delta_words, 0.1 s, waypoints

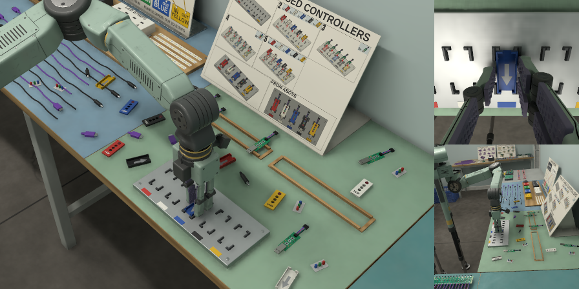R -44 970 841, -1 100 0, 69 0 -73, 26. Base. Camera 1006, 0 69 72, 100 0 0

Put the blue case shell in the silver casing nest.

R right 0 tipaway 0 open 3
